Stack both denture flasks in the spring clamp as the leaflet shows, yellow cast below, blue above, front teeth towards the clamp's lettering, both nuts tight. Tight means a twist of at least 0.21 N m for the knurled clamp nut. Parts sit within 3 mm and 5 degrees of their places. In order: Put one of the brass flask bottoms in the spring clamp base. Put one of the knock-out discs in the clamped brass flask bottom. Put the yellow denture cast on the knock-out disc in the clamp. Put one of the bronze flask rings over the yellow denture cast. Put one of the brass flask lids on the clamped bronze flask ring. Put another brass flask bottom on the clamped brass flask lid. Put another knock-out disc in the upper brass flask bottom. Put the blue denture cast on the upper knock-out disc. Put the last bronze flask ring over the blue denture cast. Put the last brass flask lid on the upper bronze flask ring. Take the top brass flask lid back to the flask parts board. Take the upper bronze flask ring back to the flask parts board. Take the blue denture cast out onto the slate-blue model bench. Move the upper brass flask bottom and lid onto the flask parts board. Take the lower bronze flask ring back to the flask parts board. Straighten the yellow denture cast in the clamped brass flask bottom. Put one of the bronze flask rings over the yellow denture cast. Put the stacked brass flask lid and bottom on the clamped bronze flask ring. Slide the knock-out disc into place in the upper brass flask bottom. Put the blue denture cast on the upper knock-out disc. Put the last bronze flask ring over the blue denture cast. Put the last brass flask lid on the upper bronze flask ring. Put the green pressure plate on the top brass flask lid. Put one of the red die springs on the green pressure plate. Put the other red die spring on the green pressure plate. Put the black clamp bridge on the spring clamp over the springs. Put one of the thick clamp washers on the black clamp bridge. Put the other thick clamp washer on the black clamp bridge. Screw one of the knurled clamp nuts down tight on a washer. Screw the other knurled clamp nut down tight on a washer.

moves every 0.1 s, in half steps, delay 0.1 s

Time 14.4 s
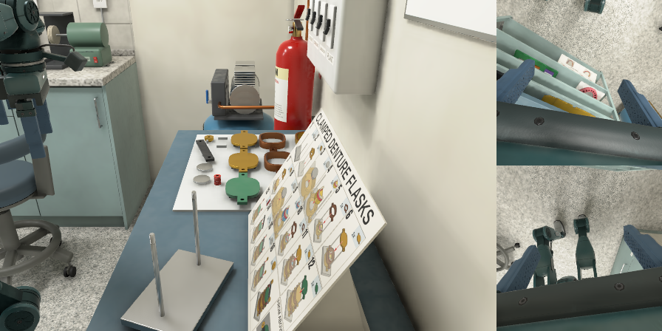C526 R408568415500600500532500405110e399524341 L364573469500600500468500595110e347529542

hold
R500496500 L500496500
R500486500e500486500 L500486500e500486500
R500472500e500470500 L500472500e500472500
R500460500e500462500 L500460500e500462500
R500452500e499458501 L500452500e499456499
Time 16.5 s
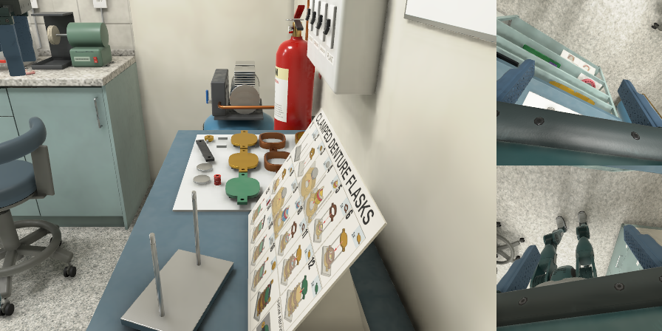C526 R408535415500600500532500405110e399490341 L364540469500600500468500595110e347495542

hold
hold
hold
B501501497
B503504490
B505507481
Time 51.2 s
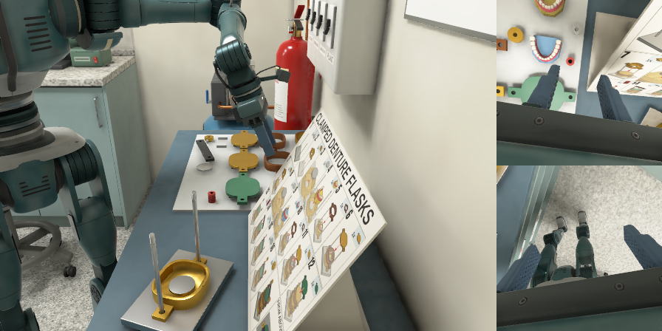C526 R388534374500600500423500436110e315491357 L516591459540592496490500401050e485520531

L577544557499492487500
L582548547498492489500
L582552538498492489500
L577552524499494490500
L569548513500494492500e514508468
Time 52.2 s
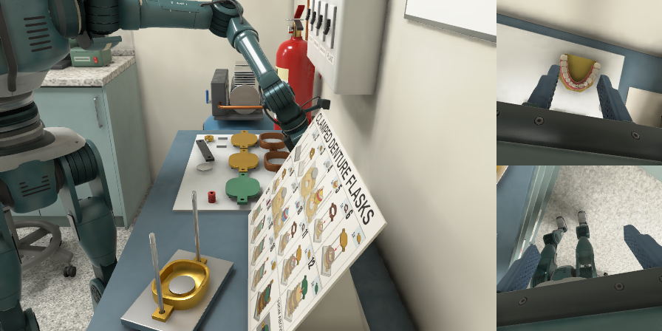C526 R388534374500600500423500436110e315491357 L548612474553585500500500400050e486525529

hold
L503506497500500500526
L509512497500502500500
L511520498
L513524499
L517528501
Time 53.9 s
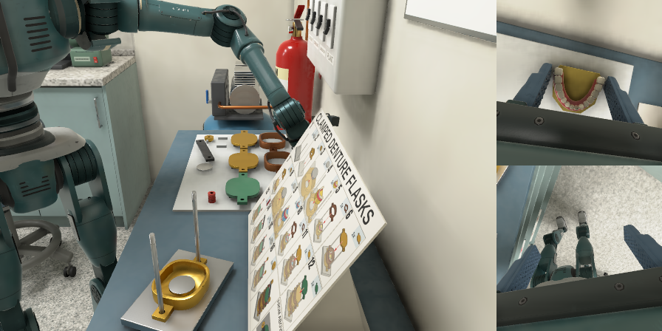C526 R388534374500600500423500436110e315491357 L554622474553585499498500400065e488530522

L501502501500500500490
L500500500500500500490
L500498500500500500490
L496488501
L487474501
L466458502500504500500
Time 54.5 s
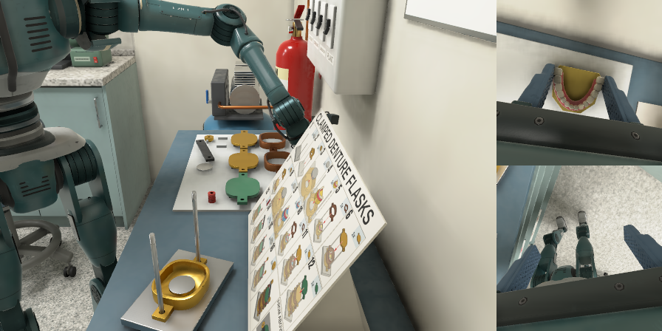C526 R388535374500600500423500436110e315491357 L553620474553585499499500400063e488529522

L443446501
L428438493500504500500
L418438486500506500500
L415442476500508500500
L412446467500508500500
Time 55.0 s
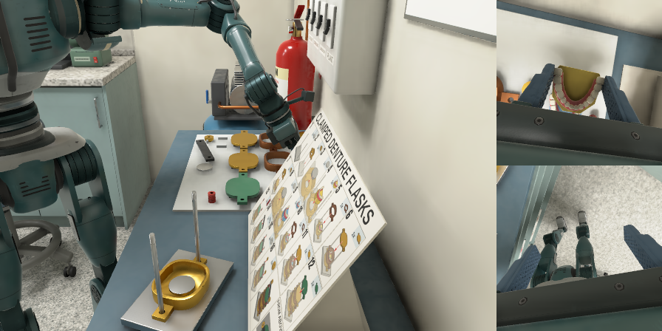C526 R388534374500600500423500436110e315491357 L535605472553585497494500400063e484523535

L412454458501508501500
L413460450501508501500
L414466443500508500500e517494468
L416470436500508500500
L418476432501510501500
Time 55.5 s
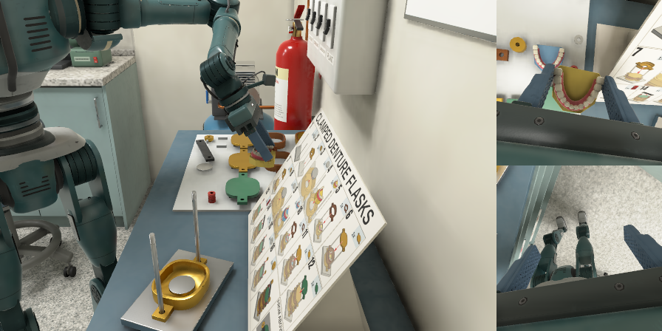C526 R388534374500600500423500436110e315491357 L512593458553584493486500401063e484522534

L421482429501510501500
L425486425500508500500
L425490422500508500500e521502405
L428492419500510500500e514500397
L432496418500510500500e505502394
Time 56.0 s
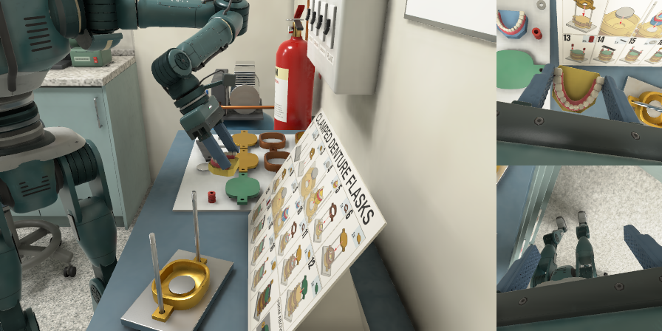C526 R388534374500600500423500436110e315491357 L490588437552585488478500402063e491523513

L435500415499508501500
L437502411499508501500
L438506410501508501500
L441508410501508501500
L447510407500508500500
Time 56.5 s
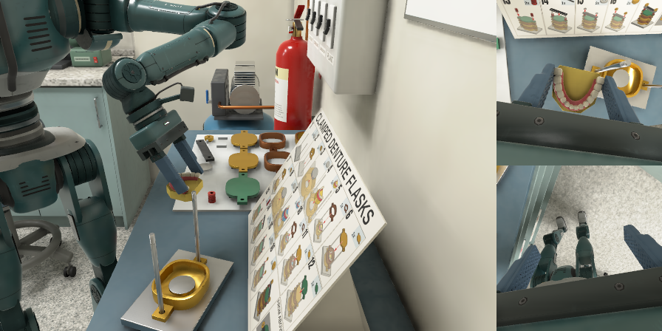C526 R388534374500600500423500436110e315491357 L473589412550585485471500404063e489525483

L453514408497506500500e460510409
L469520408497506500500
L491524413500506500500
L528528436
L561526460
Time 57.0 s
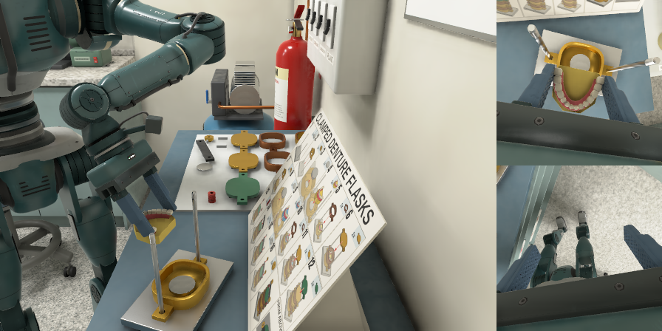C526 R388535374500600500423500436110e315491357 L465595387550585482465501406063e478529459

L559522478
L540514490497500500500
L519504496
L507500499
hold
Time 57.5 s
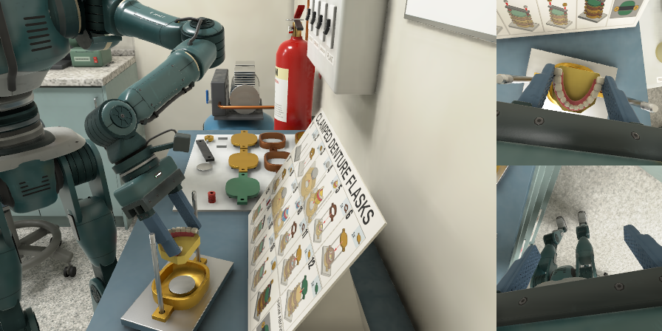C526 R388534374500600500423500436110e315491357 L475599383550585481465500406063e478532459

hold
L500500500501500499500
L500504500503500497500
L500520500
L500540500
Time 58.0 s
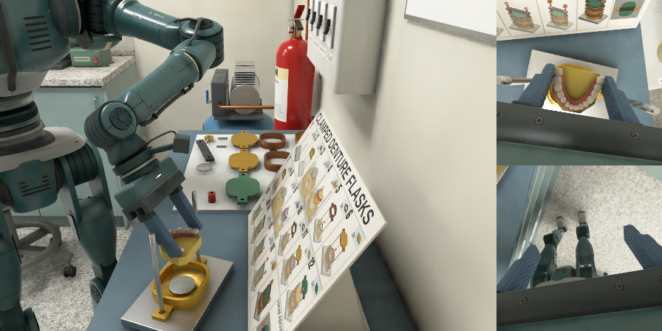C526 R388534374500600500423500436110e315491357 L476600383551584482465501406063e477532459

L500548500
L500548500
L499548499
L499544499
L500530500
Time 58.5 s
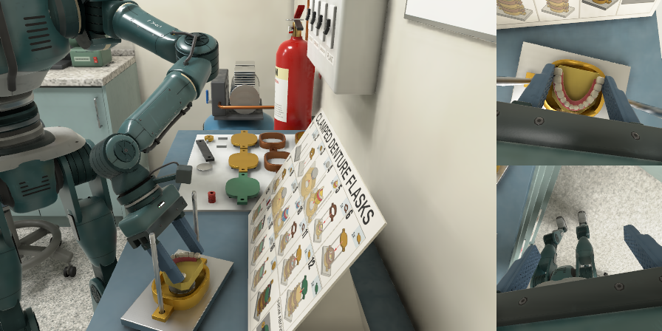C526 R388534374500600500423500436110e315491357 L476613383551584483465502406063e474538457

L500516500
L500508500
L500504500
hold
hold
L500500500500500500510
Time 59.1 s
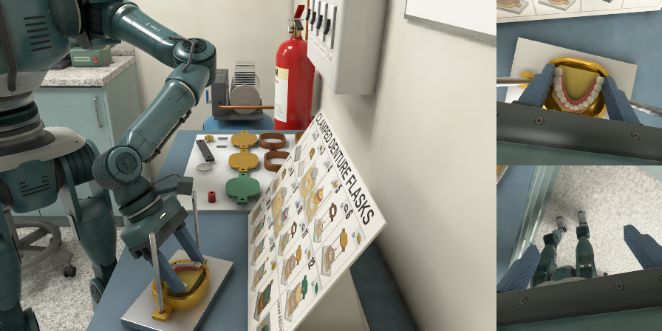C526 R388534374500600500423500436110e315491357 L476617383551584482465501406063e473541457

L500500500500500500506
hold
hold
L500492500
L500480500
L500456500e511472500
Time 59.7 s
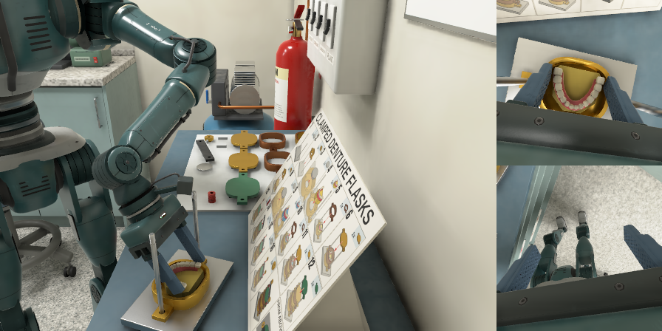C526 R388534374500600500423500436110e315491357 L476616383551584482465501406069e473541457

L500430503e517456503
L501410501
L504400502501502499500
L519410518501506501500
L544432544503512506500
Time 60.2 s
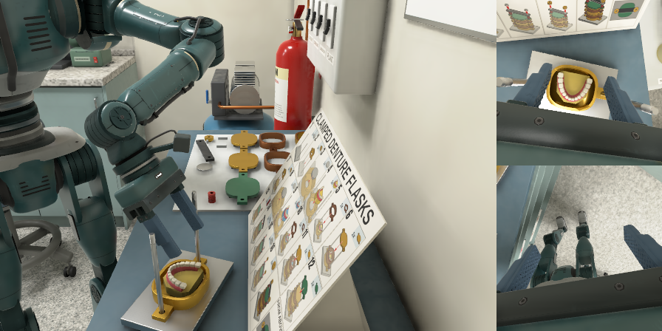C526 R388534374500600500423500436110e315491357 L476596383551584482465502406069e478530459

L558458569504518507500
L558482583504522507500
L550496590504524510500
L543504594505524512500e527486620
L540510596507526510500e515484617
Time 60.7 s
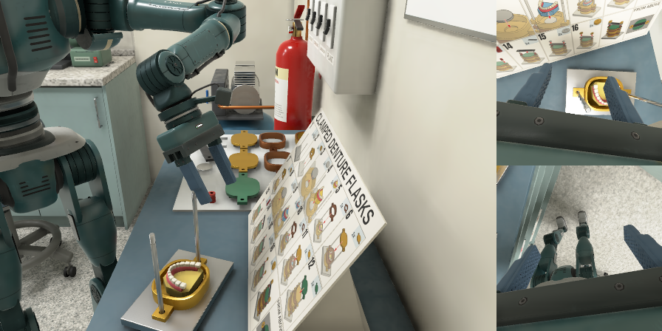C526 R388534374500600500423500436110e315491357 L490586402541588477449501414069e490523485

L539514598508526509500
L537516599508528509500
L534520599510530510500
L534522599511530509500
L534524599511530509500
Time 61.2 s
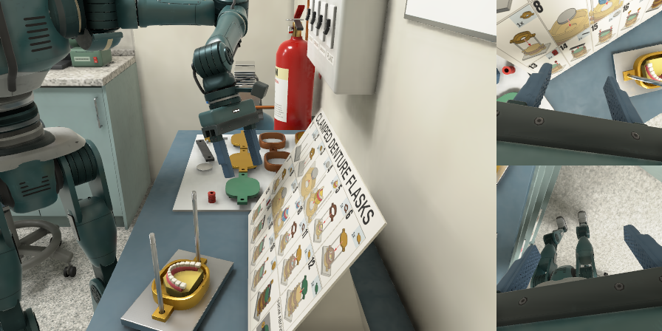C526 R388534374500600500423500436110e315491357 L500590430525593475428501431069e490521517

L532526599511530509500
L533526600512530508500
L533526600514532506500
L530528600513532505500
L529530602513530505500
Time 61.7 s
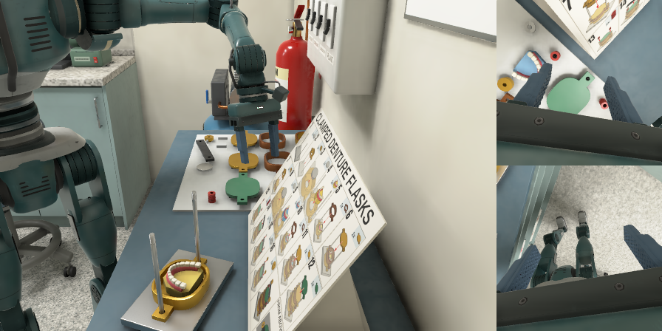C526 R388534374500600500423500436110e315491357 L509597458511597480411501454069e482521538

L532530602513528505500
L532530602513528502500
L530530600513526502500
L529532602513526502500
L529534602511524500500
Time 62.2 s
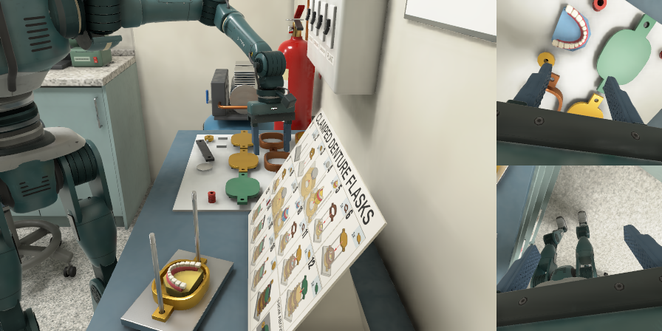C526 R388534374500600500423500436110e315491357 L517605487502600490402500480069e476520548

L527534597510520502500
L523532590508518500500
L519526570507514499500
L511518547504508499500
L505510526501504499500
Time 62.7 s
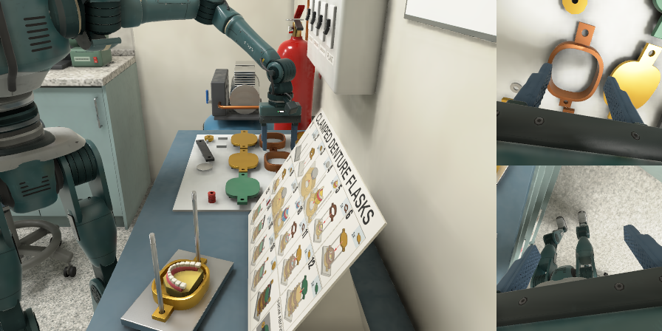C526 R388534374500600500423500436110e315491357 L523613512500600499400500499069e473519552

L502504511
hold
hold
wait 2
L500506500501502501525
L500512500
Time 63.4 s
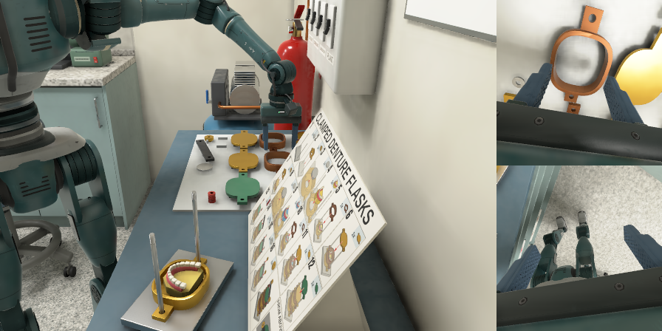C526 R388534374500600500423500436110e315491357 L524615516500600500400500500069e472519553

L500518500
L500524500
L497530500
L499530499
L500524500
